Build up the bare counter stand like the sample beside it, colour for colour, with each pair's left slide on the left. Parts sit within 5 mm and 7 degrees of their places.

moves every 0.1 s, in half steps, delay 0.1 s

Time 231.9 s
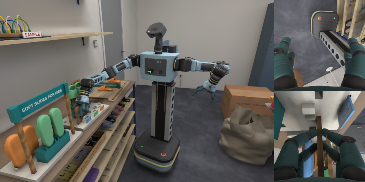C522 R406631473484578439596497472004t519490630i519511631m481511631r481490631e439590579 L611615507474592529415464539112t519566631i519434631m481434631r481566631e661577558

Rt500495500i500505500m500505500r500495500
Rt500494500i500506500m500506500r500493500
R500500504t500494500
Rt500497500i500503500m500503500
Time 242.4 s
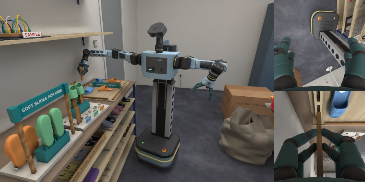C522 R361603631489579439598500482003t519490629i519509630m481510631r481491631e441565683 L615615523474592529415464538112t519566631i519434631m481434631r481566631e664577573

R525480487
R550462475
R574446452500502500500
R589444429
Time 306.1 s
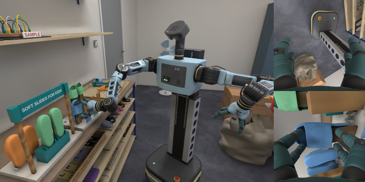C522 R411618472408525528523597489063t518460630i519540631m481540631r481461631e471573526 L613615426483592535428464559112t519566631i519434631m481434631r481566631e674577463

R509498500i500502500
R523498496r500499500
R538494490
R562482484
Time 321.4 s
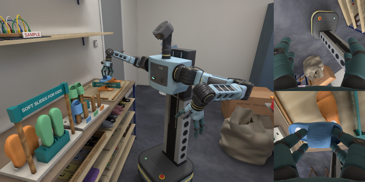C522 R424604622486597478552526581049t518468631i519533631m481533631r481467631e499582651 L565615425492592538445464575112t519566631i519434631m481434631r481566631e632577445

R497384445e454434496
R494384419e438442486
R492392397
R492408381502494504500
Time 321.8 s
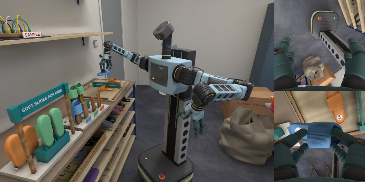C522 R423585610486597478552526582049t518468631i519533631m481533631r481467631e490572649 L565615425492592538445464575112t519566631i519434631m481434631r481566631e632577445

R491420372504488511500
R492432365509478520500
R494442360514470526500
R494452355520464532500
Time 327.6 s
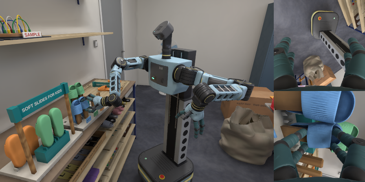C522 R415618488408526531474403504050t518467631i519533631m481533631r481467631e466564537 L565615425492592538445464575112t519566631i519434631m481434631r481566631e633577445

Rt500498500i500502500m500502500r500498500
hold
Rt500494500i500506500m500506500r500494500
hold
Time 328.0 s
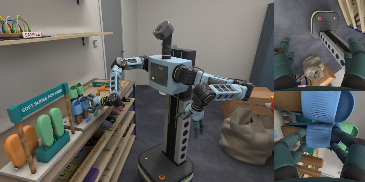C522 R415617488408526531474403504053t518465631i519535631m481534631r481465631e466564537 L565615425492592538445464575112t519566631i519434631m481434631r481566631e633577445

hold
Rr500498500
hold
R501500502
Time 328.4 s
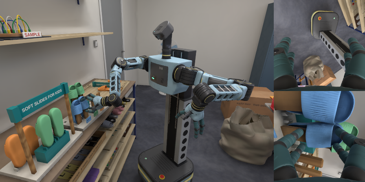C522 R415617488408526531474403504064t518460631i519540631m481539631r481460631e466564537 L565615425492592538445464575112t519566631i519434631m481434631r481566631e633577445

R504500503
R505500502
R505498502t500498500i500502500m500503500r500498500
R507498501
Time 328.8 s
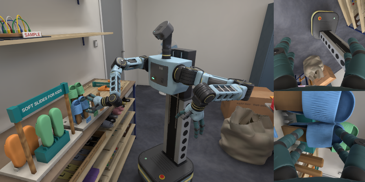C522 R416618488408526531474403504064t518459631i519540631m481540631r481460631e466564537 L565615425492592538445464575112t519566631i519434631m481434631r481566631e633577445

R509498500m500502500
R520498496
R535498492
R548496487
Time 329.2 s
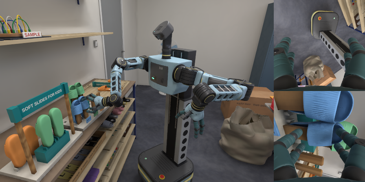C522 R418617487408526531474403504067t518458631i519541631m481542631r481459631e467564536 L565615425492592538445464575112t519566631i519434631m481434631r481566631e633577445

R554496486
R542496489
hold
hold
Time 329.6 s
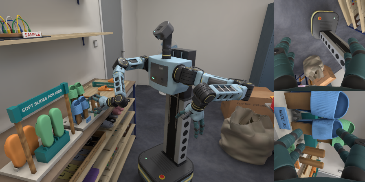C522 R425617485408526531474403504067t518458631i519541631m481542631r481459631e469564534 L565615425492592538445464575112t519566631i519434631m481434631r481566631e633577445

R502500504
hold
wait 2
R501478502
R501456502
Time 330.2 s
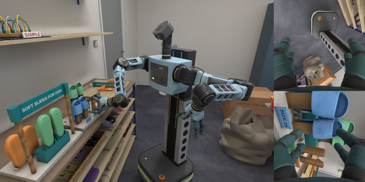C522 R426617485408526531474403504067t518458631i519541631m481542631r481459631e470564534 L565615425492592538445464575112t519566631i519434631m481434631r481566631e633577445

R502432504
R500420504
R500422504
R501434502
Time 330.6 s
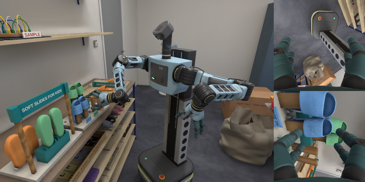C522 R426606485408526531474404504067t518458631i519541631m481542631r481459631e469556536 L565615425492592538445464575112t519566631i519434631m481434631r481566631e633577445

R499458503
R501478502
R500492504501500502500
hold
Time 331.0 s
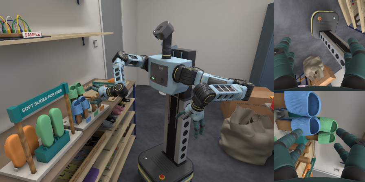C522 R426600485408526531474404504067t518458631i519541631m481542631r481459631e469553537 L565615425492592538445464575112t519566631i519434631m481434631r481566631e633577445

hold
hold
B497497500
B489488499
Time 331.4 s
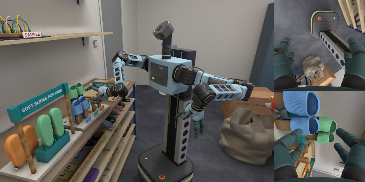C522 R426600485408525531475403503067t518458631i519541631m481542631r481459631e469553537 L565615425492592538445464575112t519566631i519434631m481434631r481566631e633577445

B478477499
B468468498
B463463498
B463462497
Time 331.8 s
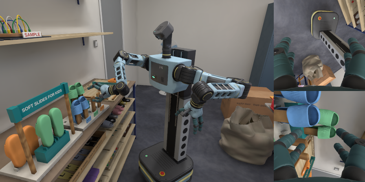C522 R428600496408525531475403503067t518458631i519541631m481542631r481459631e471552549 L566616436492592539445464575112t519566631i519434631m481434631r481566631e635577456

B469468498
B478478499
B490490499
R500502491
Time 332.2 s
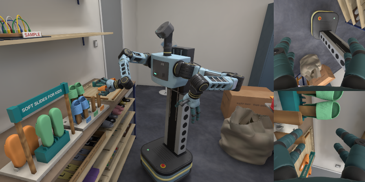C522 R432599518409525532475403504067t518458631i519541631m481542631r481459631e476553569 L570615457492592538446464576112t519566631i519434631m481434631r481566631e638577475

hold
hold
hold
hold
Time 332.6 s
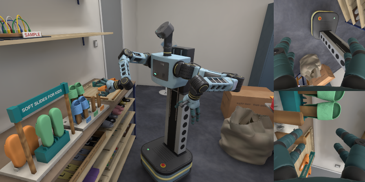C522 R432600516409525532475403503067t518458631i519541631m481542631r481459631e476553568 L570616454492592539446464576112t519566631i519434631m481434631r481566631e638577475

hold
hold
hold
R496500525497500486500
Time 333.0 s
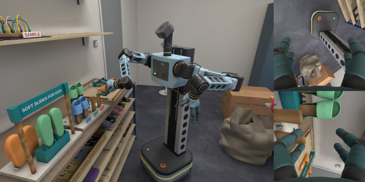C522 R432599517409525532475403504067t518458631i519541631m481542631r481459631e476553568 L570615455492592538446464576112t519566631i519434631m481434631r481566631e638577475

R489498551494500472500
R483498582491500459500
R481500602489500456500
R478502617490500453500
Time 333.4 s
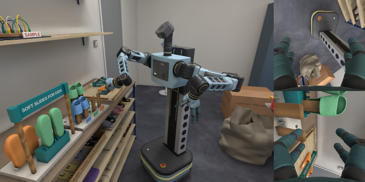C522 R430600525414540531460409506067t518458631i519541631m481542631r481458631e468547581 L570615455492592538446464576112t519566631i519434631m481434631r481566631e638577475

R475504625489500451500
R474504631489500451500
R474506635489500451500
R473508638489500451500
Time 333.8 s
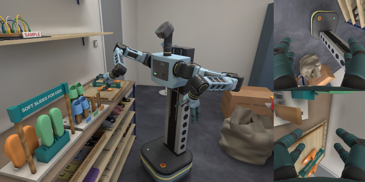C522 R426601545427563527437423511067t518458631i519541631m481542631r481458631e459543607 L570615455492592538446464576112t519566631i519434631m481434631r481566631e638577475

R471510639488500449500
R472512641488500449500
R472512641487500452500
R472514641487498452500
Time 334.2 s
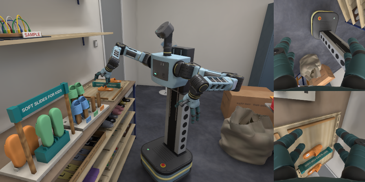C522 R422603567448583521418445515067t518458631i519542631m481542631r481458631e459548634 L570615455492592538446464576112t519566631i519434631m481434631r481566631e638577475

R470516640487498452500
R471518639487498452500
R470522637487498452500
R472524636486498453500
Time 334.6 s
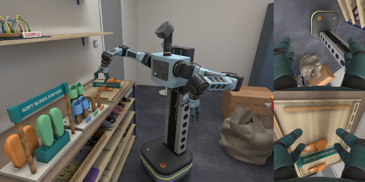C522 R417606590473595514406471517067t518458631i519542631m481542631r481458631e466556654 L570615456492592538446464576112t519566631i519434631m481434631r481566631e638577475

R473528634486496453500
R474532631487496455500
R474536626487496455500
R477546615487496455500e496506497
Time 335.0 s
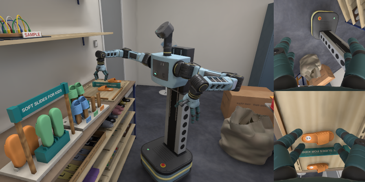C522 R413611612500600505401499516067t518458631i519542631m481542631r481458631e470562661 L570615456492592538446464576112t519566631i519434631m481434631r481566631e638577475

R478556601485496456500e486504483
R485566572489498467500
R493568541493498479500
R498550517
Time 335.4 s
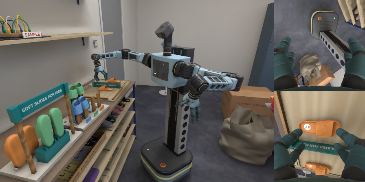C522 R410619626522598497403522513067t518458631i519542631m481542631r481458631e468563659 L570615456492592538446464576112t519566631i519434631m481434631r481566631e638577475

hold
R501508502
hold
hold
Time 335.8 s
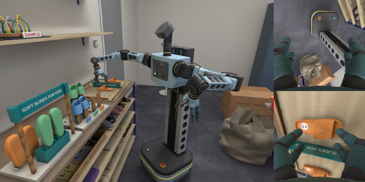C522 R410626628526597496404526513067t518458631i519542631m481542631r481458631e467564657 L570615456492592538446464576112t519566631i519434631m481434631r481566631e638577475

hold
hold
hold
R504498495
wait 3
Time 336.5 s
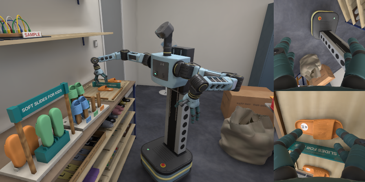C522 R410626628525597496404526513067t518458631i519542631m481542631r481458631e467564657 L570615456492592538446464576112t519566631i519434631m481434631r481566631e638577475

hold
R502516504500502500500
R504532507500504500500
R504546507
R502548504500504500500
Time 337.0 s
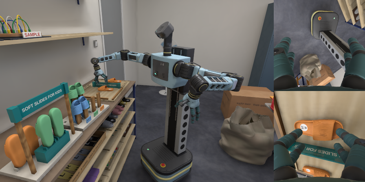C522 R410629628526597496404526514067t518458631i519542631m481542631r481458631e467565657 L570615456492592538446464576112t519566631i519434631m481434631r481566631e638577475

R503542501
R503534501
R503520501
R501510502
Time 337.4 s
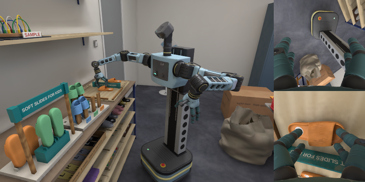C522 R410635628526596496405526515067t518458631i519542631m481542631r481458631e466567657 L570615456492592538446464576112t519566631i519434631m481434631r481566631e638577475

hold
Rt500506500i500494500m500494500r500506500
Rt500512500i500488500m500488500r500512500
Rt500512500i500488500m500488500r500512500
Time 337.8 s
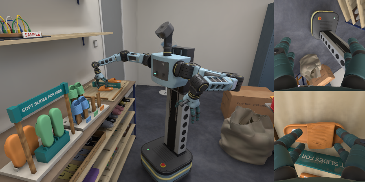C522 R410636628525597496405526515066t518459631i519541631m481541631r481459631e466567657 L570615456492592538446464576112t519566631i519434631m481434631r481566631e638577475

R503500501t500512500i500488500m500488500r500512500
Rt500501500i500498500m500498500r500502500
Rt500502499i500496499m500496499r500504499
R501496502r500503499
R503482501i500495499
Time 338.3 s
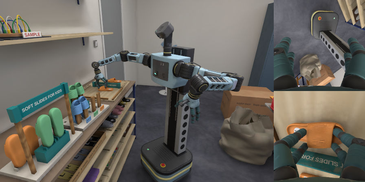C522 R410637628526597496405526515052t518467631i519535632m481535631r481466632e466567657 L570615456492592538446464576112t519566631i519434631m481434631r481566631e638577475

R503460501
R503436501
R503418496501500502500
R506400483504500511500
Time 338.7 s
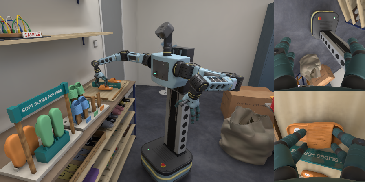C522 R410632628525597496405526515051t518467631i519534631m481534631r481466631e467566658 L570615456492592538446464576112t519566631i519434631m481434631r481566631e638577475

R509388463508502523500
R514388438512502534500e520474519
R518398417514504542500
R523410401515504544500
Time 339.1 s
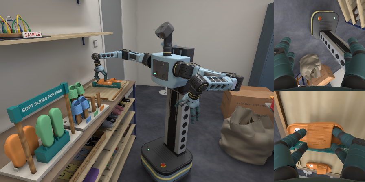C522 R411612622512599500402511517050t518467631i519534631m481534631r481467631e470562661 L570615456492592538446464576112t519566631i519434631m481434631r481566631e638577475

R524420391514504547500
R523428385514504547500
R524434382512504546500
R526438381512504546500e476444445
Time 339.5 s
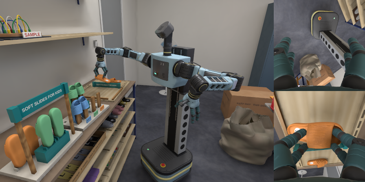C522 R414599604485598510403483519050t518467631i519533631m481533631r481467631e468556657 L570615456492592538446464576112t519566631i519434631m481434631r481566631e638577475

R528444380510502547500
R527448378511502549500
R527450378510502547500
R525454379510504547500
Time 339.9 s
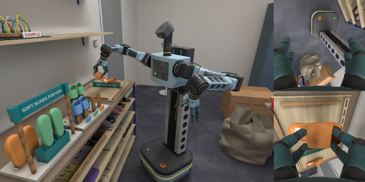C522 R417590584459589517412456519050t518467631i519533631m481533631r481467631e464546644 L570615456492592538446464576112t519566631i519434631m481434631r481566631e638577475

R525458379510502547500
R525464379511502549500
R526466381509502550500
R524472382509500550500
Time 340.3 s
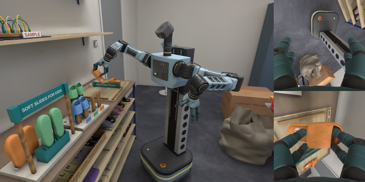C522 R421582563436573524428433516050t518467631i519533631m481533631r481467631e462538624 L570615455492592538446464576112t519566631i519434631m481434631r481566631e638577475

R523476385508500548500e518472362
R522482390508500548500
R522490394508500548500e540484364
R520504403509500550500e548494367
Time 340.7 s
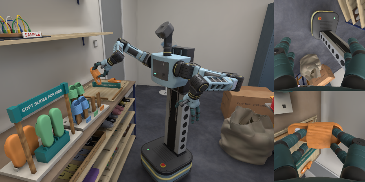C522 R424578544419552528450415513049t518467631i519533631m481533631r481467631e465534601 L570615455492592538446464576112t519566631i519434631m481434631r481566631e638577475

R517518415508498548500e547510378
R512540443506498536500
R507554471504498523500
R501546493
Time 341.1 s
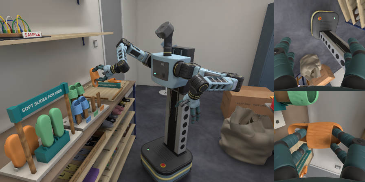C522 R427580531410531530471405509049t518467631i519533631m481533631r481467631e471536586 L570615455492592538446464576112t519566631i519434631m481434631r481566631e638577475

hold
hold
R502502504
hold
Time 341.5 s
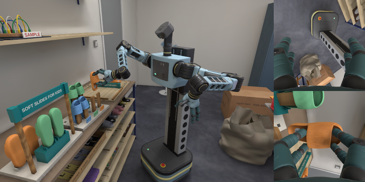C522 R427586529408526530475403508049t518467631i519533631m481533631r481467631e471539582 L570615455492592538446464576112t519566631i519434631m481434631r481566631e638577475

hold
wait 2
R498498505
R499498507
hold
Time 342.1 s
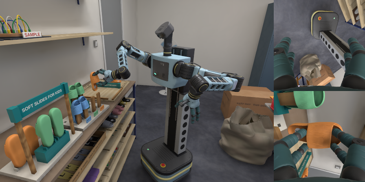C522 R427586529408526529475403508049t518467631i519533631m481533631r481467631e471539582 L570615455492592538446464576112t519566631i519434631m481434631r481566631e638577475

hold
hold
hold
R503522501
R504546500501500502500i500498500m500498500
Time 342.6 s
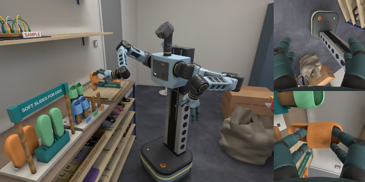C522 R426586530408526529475403508049t518467631i519533631m481533631r481467631e471539583 L570615455492592538446464576112t519566631i519434631m481434631r481566631e638577475

R507570501
R509582500502500504500
R509590500
R509592500
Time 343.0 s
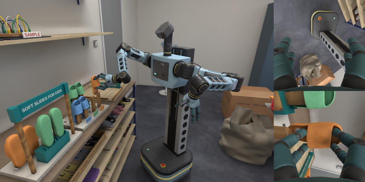C522 R427598529408525530476403507049t518467631i519533631m481533631r481467631e470546578 L570615455492592538446464576112t519566631i519434631m481434631r481566631e638577475

R507584501501500502500
R505574502
R503560501502500499500
R503546501503500496500
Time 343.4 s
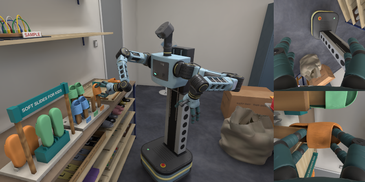C522 R428612529408523530478403506049t518467631i519533631m481533631r481467631e470554574 L570615455492592538446464576112t519566631i519434631m481434631r481566631e638577475

R500532500504500495500
R500520500
R498512501503500496500
R499504503
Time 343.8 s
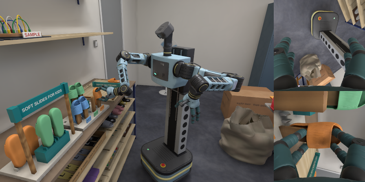C522 R428617529408524531476403504049t518467631i519533631m481533631r481467631e471557572 L570615455492592538446464576112t519566631i519434631m481434631r481566631e638577475

hold
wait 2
R501500502
R503500501
R503502501
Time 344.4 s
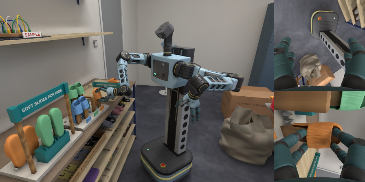C522 R428618529408525531475403504049t518467631i519533631m481533631r481467631e471557572 L570615455492592538446464576112t519566631i519434631m481434631r481566631e638577475

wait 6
R501498502
hold
hold
R502498504498498501500
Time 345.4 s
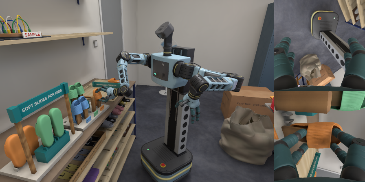C522 R428618528408525531475403504049t518467631i519533631m481533631r481467631e471558572 L570615455492592538446464576112t519566631i519434631m481434631r481566631e638577475

R502500504t500501500m500499500r500502500
Ri500499500r500501500
Rt500499500i500501500m500501500r500499500
R499500503499500498500t500498500i500502500m500502500r500498500
Rt500499500i500501500m500501500r500499500
